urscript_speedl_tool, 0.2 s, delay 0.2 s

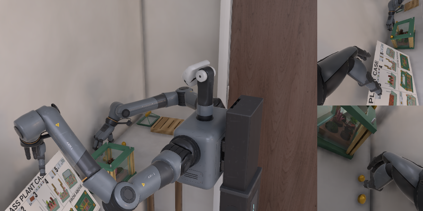R -299 957 1685, -8 99 6, -69 -1 -73, 36, tips 17 21 123, 26 73 124, 6 73 124, -13 40 66. L -422 682 1122, 0 100 1, 37 1 -93, 96, tips 17 13 122, 29 -106 123, 6 -107 125, -18 -107 121. Camera 1015, -1 39 92, 100 3 0

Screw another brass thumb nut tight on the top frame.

speedl(in_tool([0.006, -0.001, 0.067, 0.04, 0.00, -0.05]), a=5) # right
rq_move(158) # right
set_thumb([0.000, 0.000, 0.000]) # right
set_index([0.000, 0.000, 0.000]) # right
set_middle([0.000, 0.000, 0.000]) # right
set_ring([0.000, 0.000, 0.000]) # right
speedl(in_tool([0.000, 0.000, 0.000, 0.00, 0.00, 0.00]), a=5) # left
rq_move(0) # left
set_thumb([0.000, 0.000, 0.000]) # left
set_index([0.000, 0.000, 0.000]) # left
set_middle([0.000, 0.000, 0.000]) # left
set_ring([0.000, 0.000, 0.000]) # left
